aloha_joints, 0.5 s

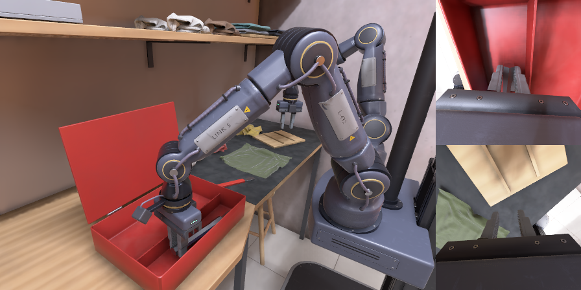R joints -9 14 -18 107 -18 58 52, 407 -291 116, 0 0 -100, -77 -64 0, 34. L joints 26 25 -22 92 -6 50 39, 371 524 31, 0 0 -100, 99 -17 0, 20. Torso joints 440. Base. Camera 57 845 471, 51 -77 -38, -83 -56 2
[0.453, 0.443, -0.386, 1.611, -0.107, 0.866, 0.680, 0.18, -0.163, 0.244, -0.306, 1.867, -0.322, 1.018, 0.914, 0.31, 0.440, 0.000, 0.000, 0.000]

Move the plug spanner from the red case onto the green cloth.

[0.423, 0.384, -0.394, 1.585, -0.124, 0.954, 0.691, 0.00, -0.163, 0.244, -0.306, 1.868, -0.322, 1.018, 0.914, 0.31, 0.440, 0.000, 0.000, 0.000]
